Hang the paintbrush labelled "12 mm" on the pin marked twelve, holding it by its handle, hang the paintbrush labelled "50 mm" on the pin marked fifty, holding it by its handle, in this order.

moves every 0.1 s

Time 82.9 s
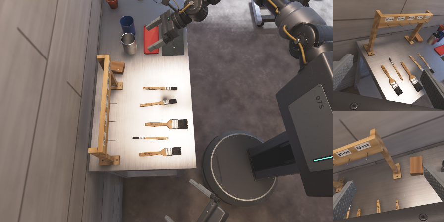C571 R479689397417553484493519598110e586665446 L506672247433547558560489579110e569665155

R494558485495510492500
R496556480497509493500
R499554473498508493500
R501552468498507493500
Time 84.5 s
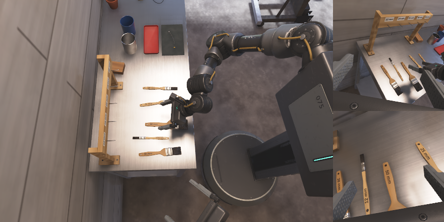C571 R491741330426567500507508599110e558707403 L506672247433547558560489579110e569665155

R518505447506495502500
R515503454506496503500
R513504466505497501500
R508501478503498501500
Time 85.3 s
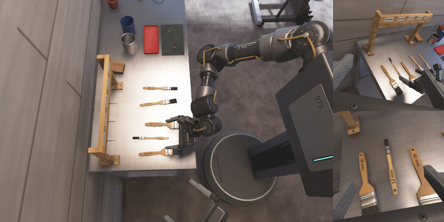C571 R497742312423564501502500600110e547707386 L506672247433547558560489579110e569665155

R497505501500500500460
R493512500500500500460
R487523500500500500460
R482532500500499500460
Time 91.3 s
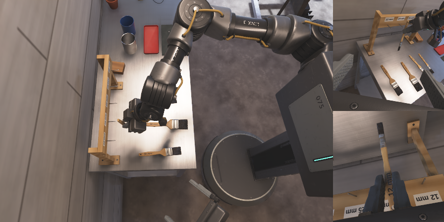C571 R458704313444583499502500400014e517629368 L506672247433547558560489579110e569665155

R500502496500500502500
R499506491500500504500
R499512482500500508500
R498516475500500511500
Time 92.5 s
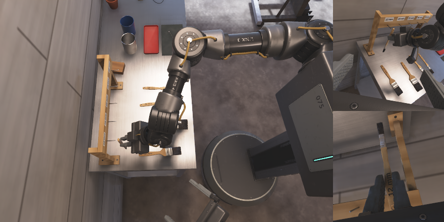C571 R453714297426567499502501400014e515645355 L506672247433547558560489579110e569665155

R490501500e500508502
R490501500e500506501
R490502501e500506501
R489502500e500504499
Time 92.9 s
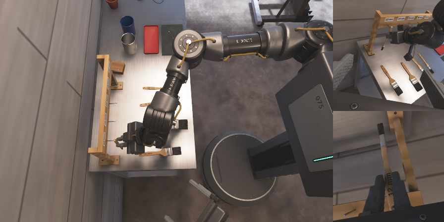C571 R449715297426567499502501400014e515648356 L506672247433547558560489579110e569665155

R489501500e500500498
R490501499e500500497
R493500500
hold
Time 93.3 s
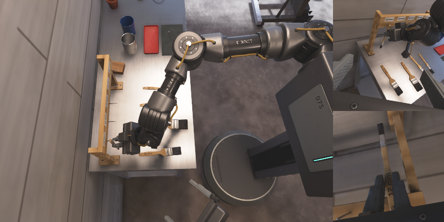C571 R446716297426567499502501400014e515649355 L506672247433547558560489579110e569665155

hold
hold
R501500500500500500520
hold
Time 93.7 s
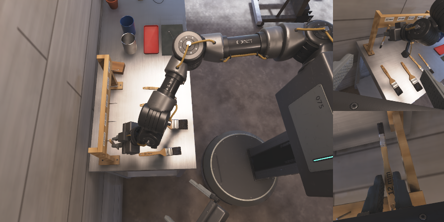C571 R446715297426567499503501400023e515649355 L506672247433547558560489579110e569665155

hold
hold
R501500500
R507498501501499500500
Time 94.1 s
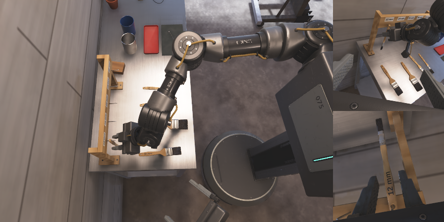C571 R446716297426567499503501400034e515649355 L506672247433547558560489579110e569665155

R516495501503497500500
R531490503508492500500
R541489505514486500508e500485508
R542495511521479500500e499483510
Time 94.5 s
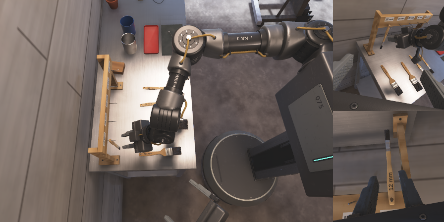C571 R458712298426568498516514402034e515646358 L506672247433547558560489579110e569665155

R536504516527474500515
R529511519530472500500
R525513519531470500506
R524515520532470500500
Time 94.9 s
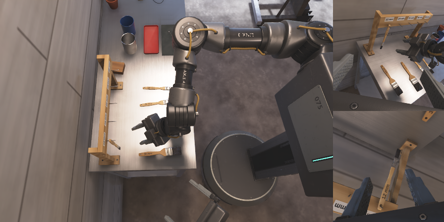C571 R469716305427569496549548428055e515641362 L506672247433547558560489579110e568665155

R524514521531470501507e499491508
R525513520531470501500
R525514519531471500505
R524515519531471500500
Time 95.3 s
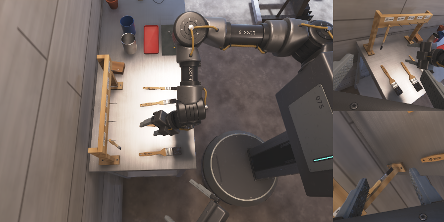C571 R479721312428570496569569477067e515639365 L506672247433547558560489579110e569665155

R522515518530471500503
R520515518530470500500e499497500
R518516516531471500500
R516517514531470501500
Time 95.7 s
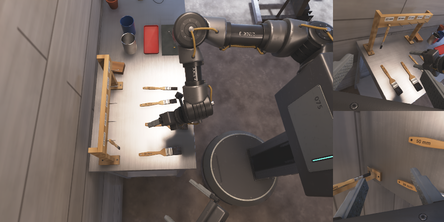C571 R487728319430571497566567533070e516638365 L506672247433547558560489579110e568666155

R514517512531470501500
R513518512531470500500
R512518512531471500500e499504490
R512518513530471500500e500511499
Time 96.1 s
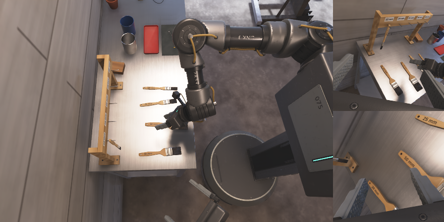C571 R492734324431572499543543579070e515640362 L506671247433547558560489579110e568665155

R512518512530471501500e500516500
R512519512529472500500e500516498
R509515511526474501500e500507492
R508513509520480500500e501507495
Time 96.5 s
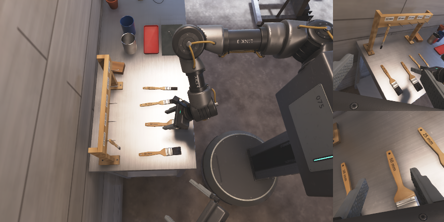C571 R496741328431572500509509599070e515645361 L506672247433547558560489579110e569665155

R504506505514486500500e501505500
R503504502e501507503
R501501501503498500500
hold
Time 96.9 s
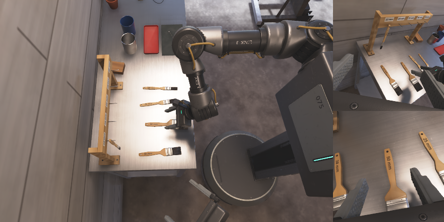C571 R497742329431572501501500600070e515647361 L506671247433547558560489579110e569665155

R500500500
hold
R497503500499500500473e501504509
R493508500e503513520
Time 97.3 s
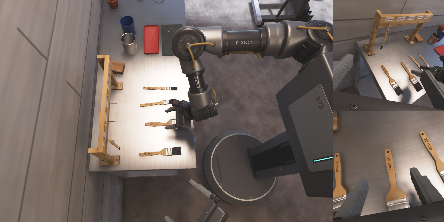C571 R496743329431572500501500600061e515647362 L506672246433547558560488579110e569665155

R485517500e505524533
R476527501e509533542
R471533501e511535539
R471533501e511532531
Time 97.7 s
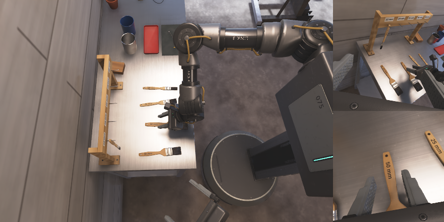C571 R487754329431572501501500600043e518658375 L506672247433547558560489579110e569665155

R477527500499500501500e509525518
R484520499e506518510
R491513499
hold
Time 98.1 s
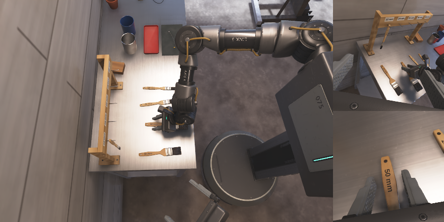C571 R481761329430572501502500600043e521666379 L506672247433547558560489579110e569665155

hold
hold
R500500500500500500460
R500500500500500500460
R500500500500500500460
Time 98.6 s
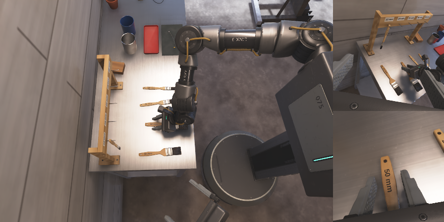C571 R481761329430572501501500600033e521666379 L506672247433547558560489579110e569665155

R500500500500500500467
hold
hold
hold
R501500499e507513513
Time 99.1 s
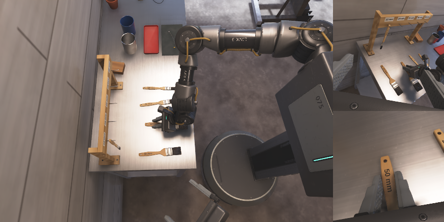C571 R481761329430572501501500600021e521666379 L506672247433547558560489579110e569665155

Re514525525
Re520533531
Re522533528
Re524534524
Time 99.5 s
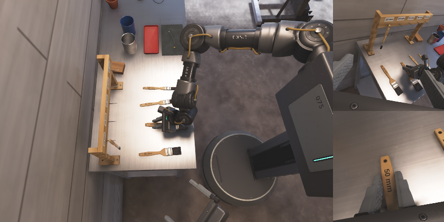C571 R481761329431572501501500600021e528678389 L506672247433547558560489579110e569665155

Re524532521
Re525532517
Re525531514
Re526530511
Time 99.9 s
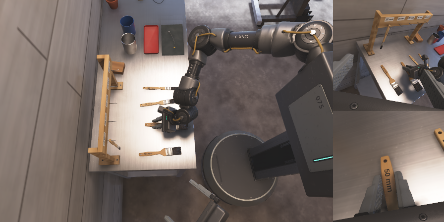C571 R481761329431572501501500600021e537690395 L506672247433547558560489579110e569665155

Re526528509
Re526528506
Re525527503
Re525527500
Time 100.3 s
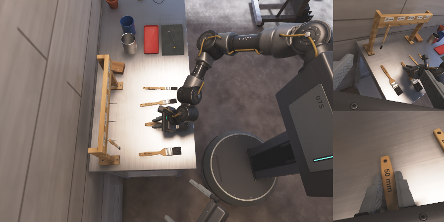C571 R481761329431572501501500600021e547701398 L506672247433547558560489579110e569665155

Re525526497
Re525525495
Re525524493
R500499499e524523490
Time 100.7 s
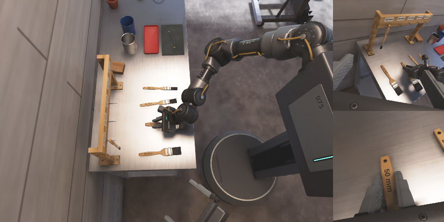C571 R481761329431572501501500600021e557711396 L506672247433547558560489579110e569665155

Re524523487
Re523522485
R500498500e520519486
R500491500e510510492
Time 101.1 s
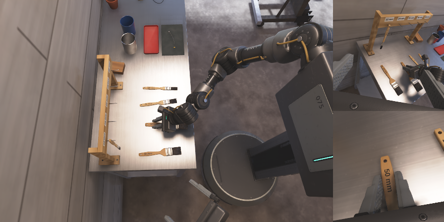C571 R481761329431572500501501600021e567720390 L506672247433547558560489579110e569665155

R498479501500500503500
R496463503500500507500
R493450506500499511500
R492444509500499515500e464459529
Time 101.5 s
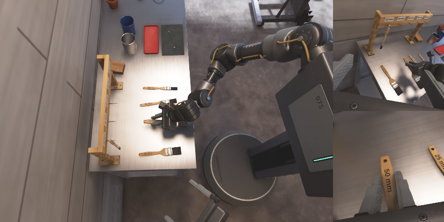C571 R480748330425566500501501600021e562715395 L506672247433547558560489579110e569665155

R491445511500499517500e457451524
R489452514499500518500e458451515
R486459519499500519500e468461507
R484469523500501521500
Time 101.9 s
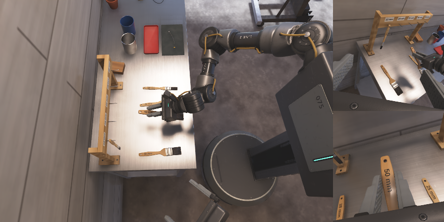C571 R476729335412547499499502600021e548698403 L506672247433547558560489579110e569665155

R483477526500501522500
R482484527500501522500
R483486527499500522500e516509511
R484488526499499522500e519512510
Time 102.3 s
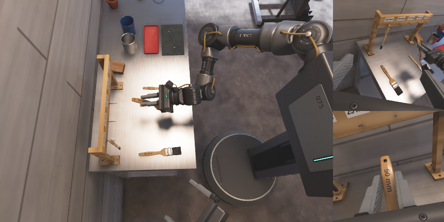C571 R469722345402519499500501600021e549697406 L506672247433547558560489579110e569665155

R485488525500499522500e520514508
R485487526500499522500e517512504
R485487526500500522500e516515500
R486488526499500522500e515517496
